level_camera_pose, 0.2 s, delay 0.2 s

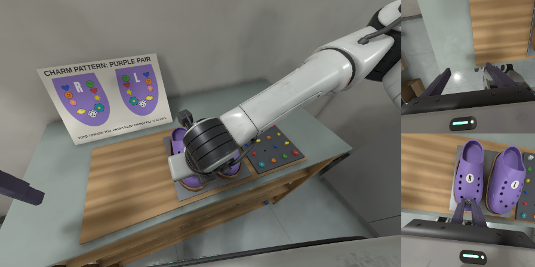R -16 411 208, -11 94 32, 94 0 33, 20. L -390 311 77, 0 100 0, 94 0 34, 110. Base. Head -7 49. Camera 1334, 0 76 65, 100 0 0
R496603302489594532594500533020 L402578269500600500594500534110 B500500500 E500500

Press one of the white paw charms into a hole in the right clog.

R496604303488594532594500534010 L403578269
